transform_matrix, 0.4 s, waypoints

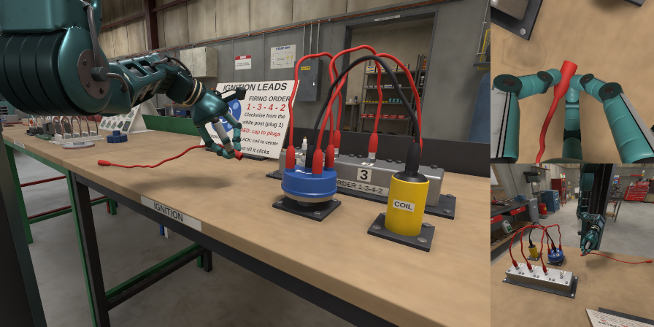R 345 172 95, 43 -10 -90, -86 -35 -37, 7, tips 0 -24 151, 4 2 152, -6 3 153. Base. Camera 103 -427 234, 42 87 -25, 90 -43 0
matrix: 0.276 -0.861 0.427 0.345 -0.933 -0.347 -0.098 0.172 0.232 -0.371 -0.899 0.095; gripper: 0.007; thumb: 0.000 -0.024 0.151; index: 0.004 0.002 0.152; middle: -0.006 0.003 0.153
base: 0.000 0.000 0.000

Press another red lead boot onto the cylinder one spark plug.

matrix: 0.062 -0.869 0.491 0.411 -0.985 0.027 0.172 0.191 -0.163 -0.495 -0.854 0.123; gripper: 0.034; thumb: 0.000 0.004 0.136; index: -0.032 -0.019 0.116; middle: 0.031 -0.019 0.116
